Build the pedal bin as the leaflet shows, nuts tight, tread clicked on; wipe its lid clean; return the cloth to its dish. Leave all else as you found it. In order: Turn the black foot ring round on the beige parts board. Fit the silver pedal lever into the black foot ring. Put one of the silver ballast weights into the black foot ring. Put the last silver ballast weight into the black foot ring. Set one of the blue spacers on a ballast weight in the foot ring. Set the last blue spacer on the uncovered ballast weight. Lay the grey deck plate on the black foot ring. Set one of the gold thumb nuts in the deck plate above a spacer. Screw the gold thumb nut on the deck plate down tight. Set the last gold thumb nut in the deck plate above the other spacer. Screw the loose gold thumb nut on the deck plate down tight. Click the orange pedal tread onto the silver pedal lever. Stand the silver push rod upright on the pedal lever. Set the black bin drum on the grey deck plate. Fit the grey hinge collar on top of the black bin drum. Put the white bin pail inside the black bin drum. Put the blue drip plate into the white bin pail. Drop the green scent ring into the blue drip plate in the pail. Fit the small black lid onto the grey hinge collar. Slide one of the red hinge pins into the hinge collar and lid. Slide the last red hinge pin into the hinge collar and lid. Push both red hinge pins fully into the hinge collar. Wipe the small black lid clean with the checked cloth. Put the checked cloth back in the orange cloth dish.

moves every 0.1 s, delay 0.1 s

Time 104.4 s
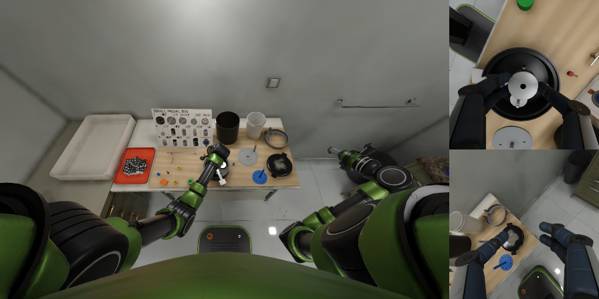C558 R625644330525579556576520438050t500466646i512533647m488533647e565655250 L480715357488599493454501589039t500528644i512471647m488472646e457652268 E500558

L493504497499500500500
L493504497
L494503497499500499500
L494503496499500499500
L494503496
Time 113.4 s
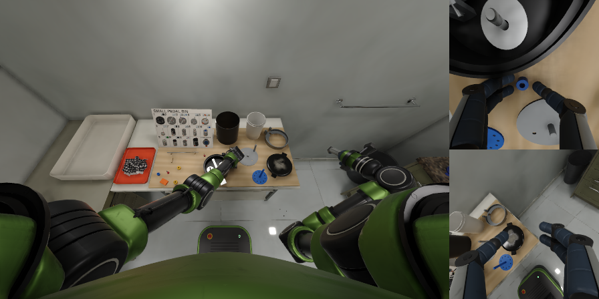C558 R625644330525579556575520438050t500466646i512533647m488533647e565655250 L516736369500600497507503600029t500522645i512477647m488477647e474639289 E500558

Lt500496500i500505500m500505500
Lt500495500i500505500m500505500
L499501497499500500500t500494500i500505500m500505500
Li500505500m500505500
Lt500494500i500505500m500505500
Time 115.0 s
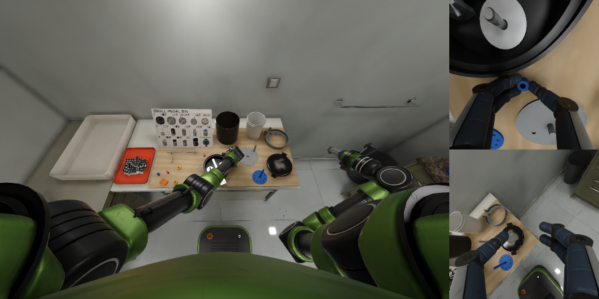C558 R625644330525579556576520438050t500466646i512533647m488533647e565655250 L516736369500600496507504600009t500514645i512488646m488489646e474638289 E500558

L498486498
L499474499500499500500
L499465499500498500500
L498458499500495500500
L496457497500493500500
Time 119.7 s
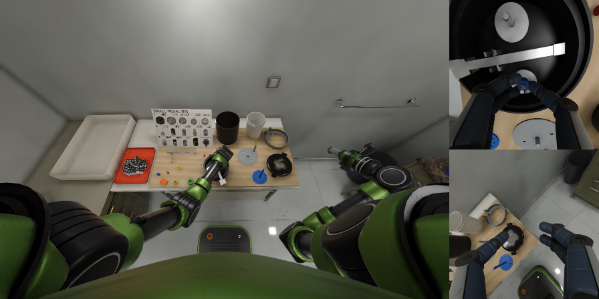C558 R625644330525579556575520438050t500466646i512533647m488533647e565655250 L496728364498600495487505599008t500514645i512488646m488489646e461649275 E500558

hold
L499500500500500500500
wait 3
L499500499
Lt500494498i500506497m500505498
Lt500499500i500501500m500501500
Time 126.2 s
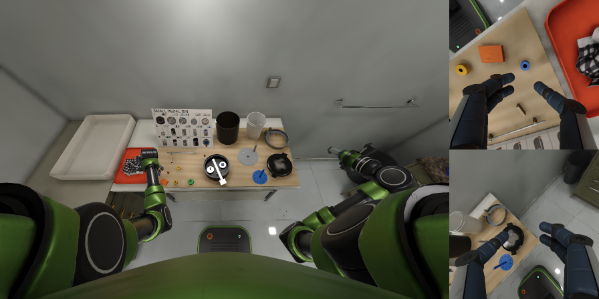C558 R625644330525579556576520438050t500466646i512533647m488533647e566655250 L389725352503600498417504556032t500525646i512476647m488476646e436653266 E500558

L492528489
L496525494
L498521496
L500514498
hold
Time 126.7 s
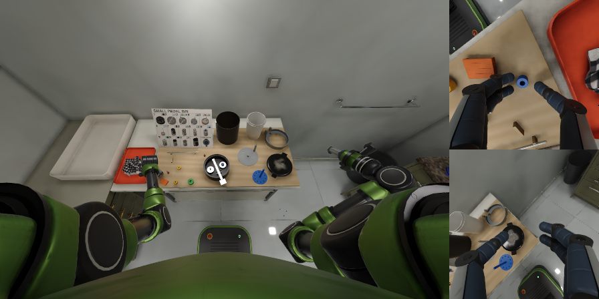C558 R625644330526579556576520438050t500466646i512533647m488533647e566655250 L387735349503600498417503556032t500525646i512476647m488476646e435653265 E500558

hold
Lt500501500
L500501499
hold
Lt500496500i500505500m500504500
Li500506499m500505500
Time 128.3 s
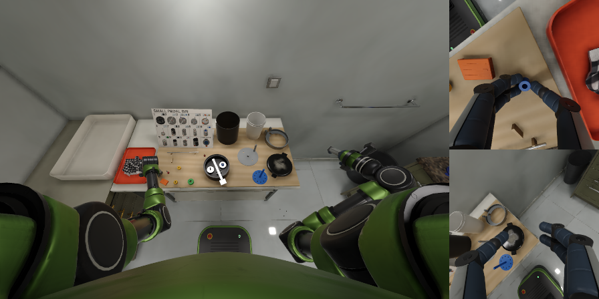C558 R625644330526579556576520438050t500466646i512533647m488533647e566655250 L386736350502600499417502556012t500518647i512489647m488489647e435652266 E500558

Lt500494498i500503499m500502499
Lt500489496i500506497m500506497
Lt500484493i500508495m500508495
Lt500484494m500509496
Li500510495
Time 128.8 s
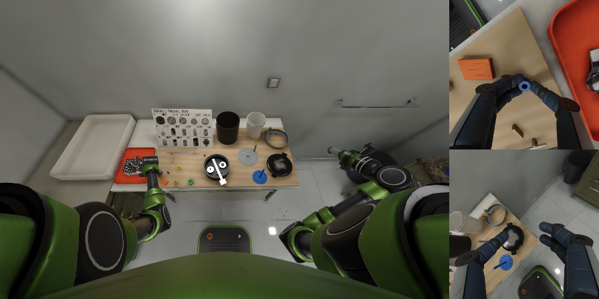C558 R625644330525579556576520438050t500466646i512533647m488533647e566655250 L387736349502600499417503556008t500516645i512491647m488491646e435652266 E500558

Lm500510496
Li500510496
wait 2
L501494498
L500486498
L500473499500502499500
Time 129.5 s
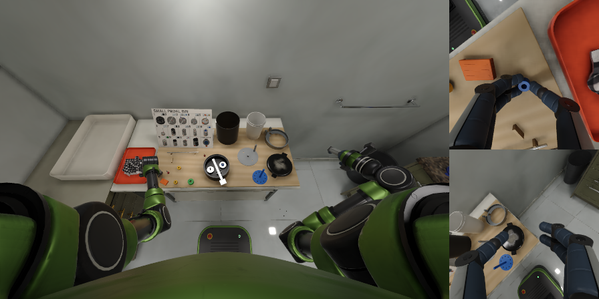C558 R625644330526579556576520438050t500466646i512533647m488533647e566655250 L387736349503600498417503556008t500516645i512491646m488490646e435652266 E500558

L500463499500503499500
L501457500500506500500
L504456500500508500500
L513463500500509500500
L523472501500510500500
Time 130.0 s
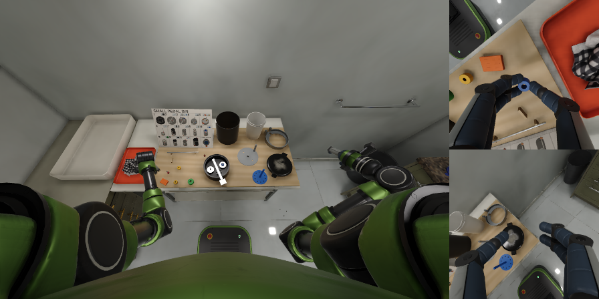C558 R625644330526579556576520438050t500466646i512533647m488533647e566655250 L387721349503600498421503561008t500516645i512491646m488490646e436653262 E500558

L537483502500510500500
L550491503500512500500
L565496504500513499500
L577498505500515499500
L585499505500517499500
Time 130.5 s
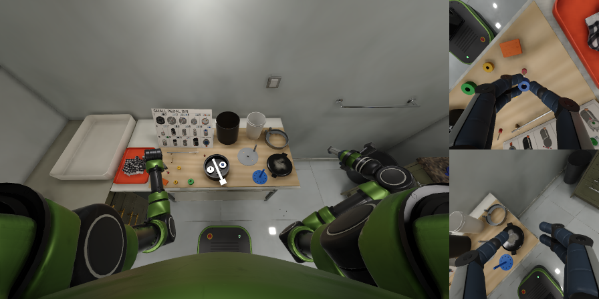C558 R625644330526579556576520438050t500466646i512533647m488533647e566655250 L405716351502600498431503572008t500516645i512491646m488490646e440655257 E500558

L590499506500518499500
L592500505500519499500
L593499506500519499500
L593500506500519499500
L592499506500518499500
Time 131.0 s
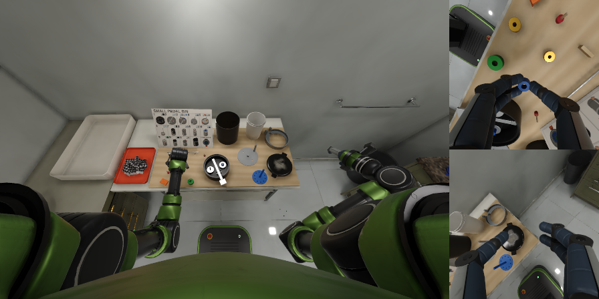C558 R625644330526579556575520438050t500466646i512533647m488533647e566655250 L440716354502600497451503587008t500516645i512491646m488490646e445655253 E500558

L588499505500517499500
L581499505500516499500t500488495i500511495m500511495
L569499504500514499500
L558499503500512499500
L543499502500509499500
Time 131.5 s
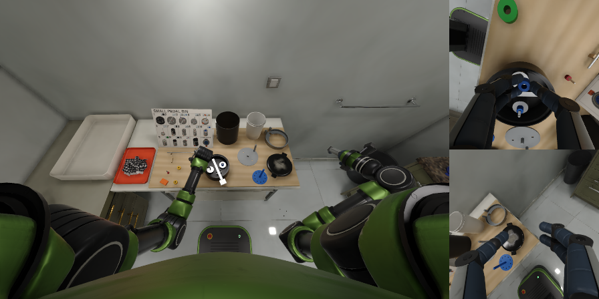C558 R625644330526579556575520438050t500466646i512533647m488533647e565655250 L471715356501600496471504596008t500516645i512491646m488491646e449654258 E500558

L531499501500507499500
L518499501
hold
hold
hold
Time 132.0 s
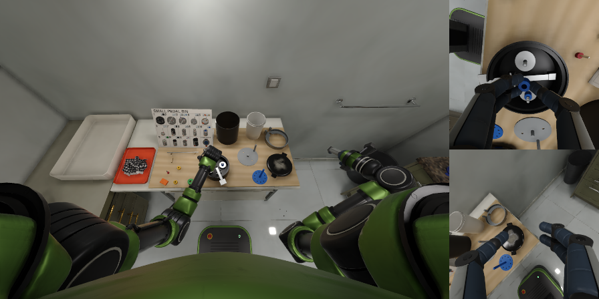C558 R625644330525579556575520438050t500466646i512533647m488533647e565655250 L482715357501600496478504598008t500516645i512491646m488491646e452654262 E500558

hold
hold
hold
hold
L498500499
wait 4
L497500498
L495502497
L494503497
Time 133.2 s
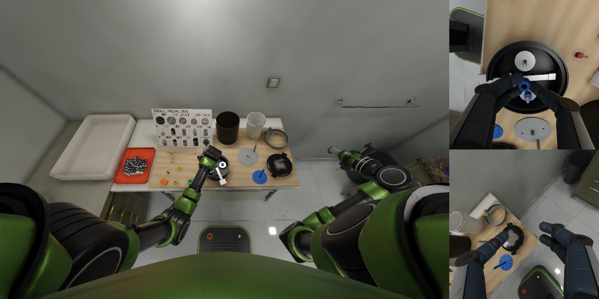C558 R625644330525579556576520438050t500466646i512533647m488533647e565655250 L482716357501600496478504598008t500516645i512491646m488491646e452654261 E500558

L493503497
L493503497
L493504497501500500500
L493504497
L493504497
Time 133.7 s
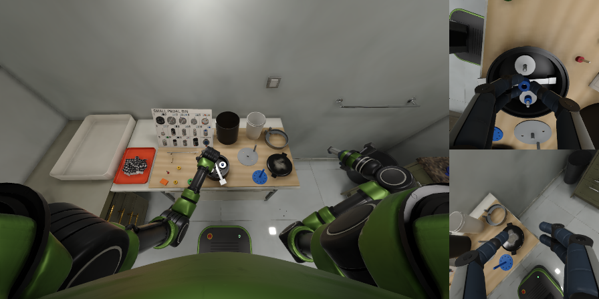C558 R625644330525579556576520438050t500466646i512533647m488533647e566655250 L479717356501600496478504598008t500516645i512491646m488491646e451654260 E500558

L493504497
L493504497
L493504497
L493504497
L494505498
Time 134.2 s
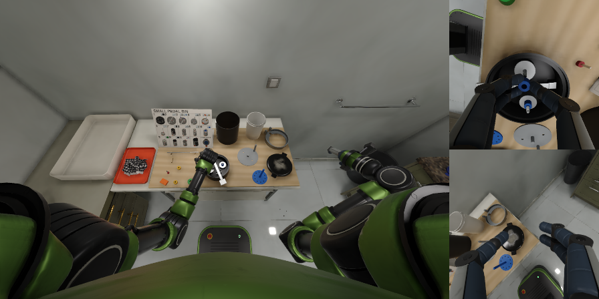C558 R625644330525579556576520438050t500466646i512533647m488533647e566655250 L477719355501600497478503598008t500516645i512491646m488491646e450654259 E500558

L495506498
L496507498
L497507498
L498508498
L499507498
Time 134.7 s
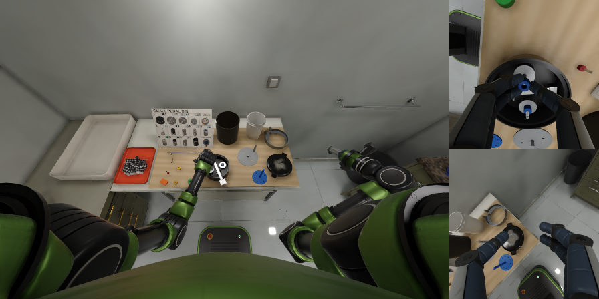C558 R625644330525579556576520438050t500466646i512533647m488533647e566655250 L475721355501600497478503598008t500516645i512491646m488491646e450654258 E500558

L499508499
L499508499
L498508499
L498508499t500488496i500511495
L498507499
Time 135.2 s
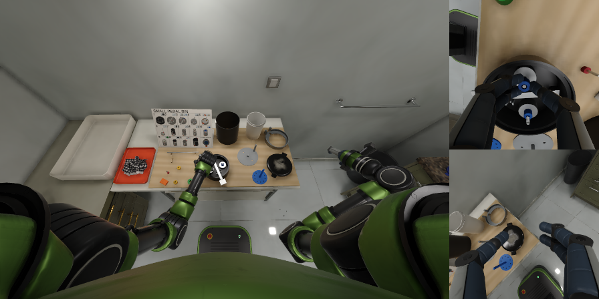C558 R625644330525579556575520438050t500466646i512533647m488533647e565655250 L475724355501600497478503598008t500516645i512491646m488491646e450654258 E500558

L499508499
L499498499
hold
hold
hold
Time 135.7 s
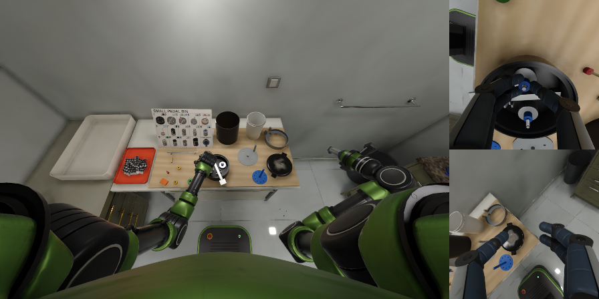C558 R625644330525579556575520438050t500466646i512533647m488533647e565655250 L475725355501600497478503598008t500516646i512491646m488491646e450654258 E500558

hold
hold
L498500499
L498502499
L498505499
L499507499
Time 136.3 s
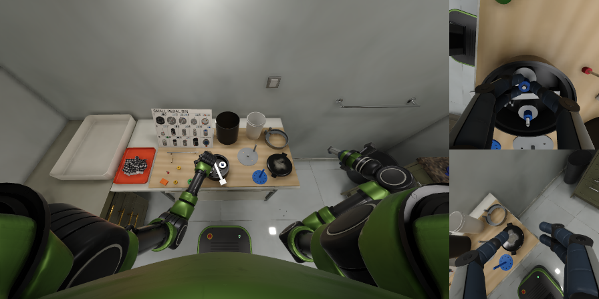C558 R625644330525579556575520438050t500466646i512533647m488533647e565655250 L475725355501600497478503598008t500516646i512491646m488491646e450654258 E500558

L499508499
L499508499
L498508499
L498507499
hold
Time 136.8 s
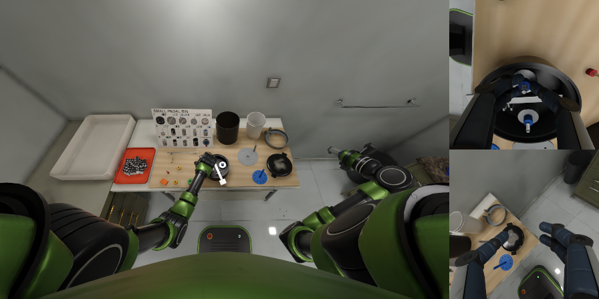C558 R625644330525579556575520438050t500466646i512533647m488533647e565655250 L475728355501600497479503598008t500516646i512491646m488491646e450654259 E500558

hold
hold
hold
L499500500500500500500
hold
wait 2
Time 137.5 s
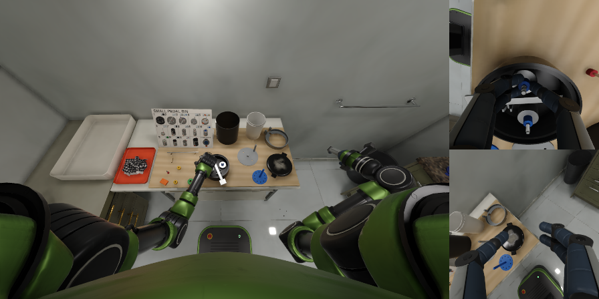C558 R625644330525579556576520438050t500466646i512533647m488533647e565655250 L475729355501600497478503598008t500516645i512491646m488491646e450654259 E500558

L499500499
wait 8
Lt500493498i500507497m500507497
Lt500499500i500501500m500501500
Lt500501500i500499500m500499500
L499500499t500503500i500498500m500498500
Lt500504500i500497500m500497500
Lt500506500i500492500m500492500
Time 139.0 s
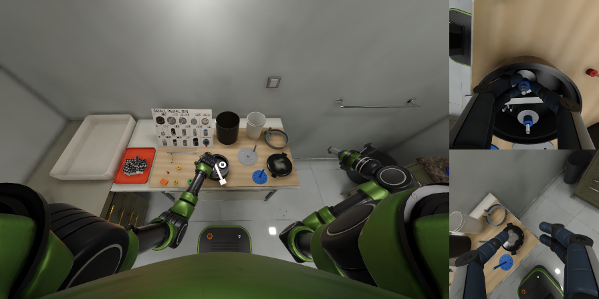C558 R625644330525579556575520438050t500466646i512533647m488533647e565655250 L475728355501600497478503598012t500518646i512489647m488489646e450654259 E500558

Lt500507500i500490500m500491500
Lt500507500i500493500
Lm500497500
Lt500499500
Lt500496500
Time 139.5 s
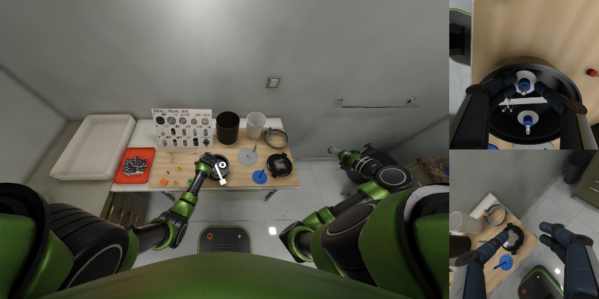C558 R625644330525579556576520438050t500466646i512533647m488533647e566655250 L475729355501600497478503598028t500526645i512481646m488480646e450654259 E500558

hold
Li500499500
hold
Lt500499500
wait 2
R494503501499500500500t500507500i500495500m500495500 L499494499t500499500
R489507505498501501500t500511500 L498488498t500498500
R481514510497502502500t500505500i500495500m500495500 L496478498500499500500t500499500
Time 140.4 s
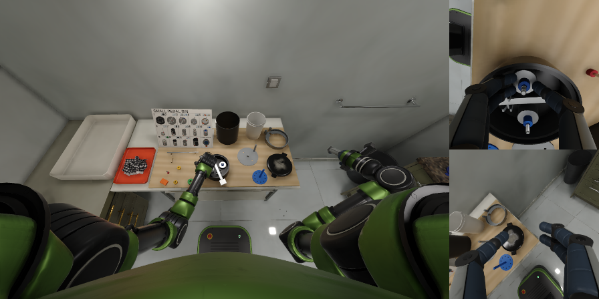C558 R625644330525579556575520437048t500467646i512532647m488532647e565655250 L475728355501600497478503598025t500522646i512480646m488480646e450654259 E500558

R473521514496502503500t500506500i500495500m500495500 L492471496500497500500
R464528520494503504500i500495500m500495500 L483468494501494500500
R455535524492503505500t500502500i500499500m500499500 L472468490501491500500
R448542529491504506500t500507498i500494499m500494499 L459466487501487500500
R442547532490505506500t500501500i500498500m500498500 L448463483501484501500
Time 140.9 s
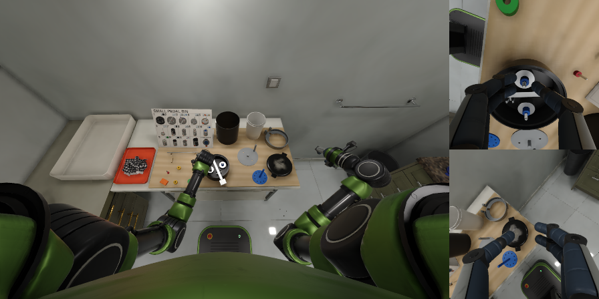C558 R614653336524584550573519434032t500476646i512525647m488525647e560656248 L471718353501600498474502596024t500521646i512480646m488480646e449655255 E500558

R439550534490505507500i500498500m500498500 L440458480502481501500
R437551535489505507500 L434455478502478502500
R436551536489505507500t500498500 L430452477502477502500
R436552536489505507500 L429451477502476502500
R436552537489505507500 L428450476501476501500
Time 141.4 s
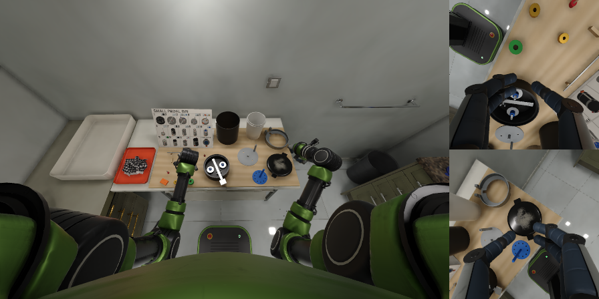C558 R592673350519592535566514427029t500477646i512523647m488523647e556656246 L449702347501600501450499587024t500521646i512480646m488480646e445656246 E500558

R437552537490505508500 L428451476501476501500
R437552537490505508500 L428451476501476502500
R437552537490505508500 L428451476502476502500
R437552536489505508500 L428450476502477502500
R438551536489505507500 L428450477502476502500
